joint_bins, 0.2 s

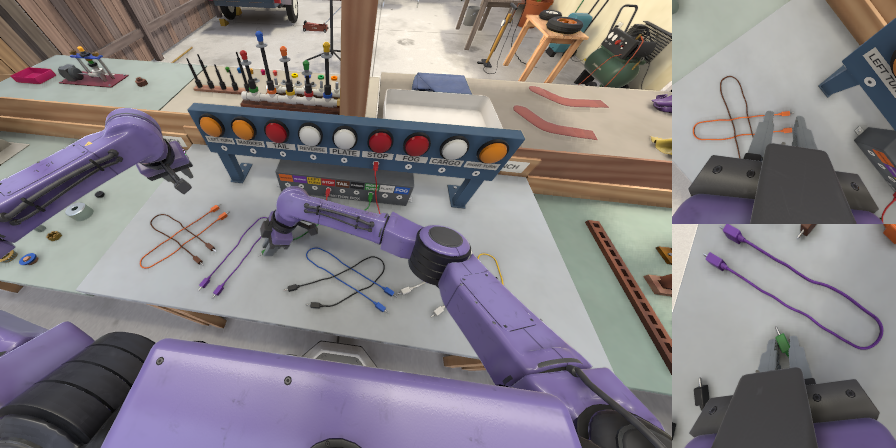R joints 70 -12 90 61 -67 -73 -26, 409 250 19, -20 47 -86, 92 40 0, 18. L joints 141 84 42 111 -83 -94 95, 516 485 191, 39 32 -87, 64 -77 0, 30. Torso joints 740. Base. Head 7 56. Camera 121 9 624, 55 7 -83, 12 -99 0

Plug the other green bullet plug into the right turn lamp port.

128 128 128 128 128 128 128 1 128 128 128 128 128 128 128 81 128 128 128 128 128 128
